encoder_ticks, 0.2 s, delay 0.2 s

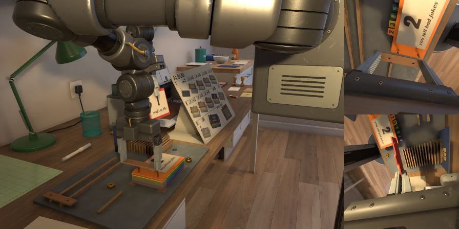R joints 112 4 -120 82 -65 41 78, 518 -64 223, -26 5 -96, 96 1 -26, 5. L joints 96 21 -117 119 -65 -7 99, 426 161 86, 1 0 -100, -100 -7 -1, 99. Torso joints 711. Base. Camera 9 701 422, 48 -83 -29, -87 -49 -2
3319,2088,678,2981,1314,2514,2935,5,3142,2292,715,3404,1306,1967,3171,99,711,0,0,2048

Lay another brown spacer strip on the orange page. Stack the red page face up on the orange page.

3281,2088,681,2937,1284,2655,2921,0,3139,2265,708,3430,1313,1952,3219,88,710,0,0,2048
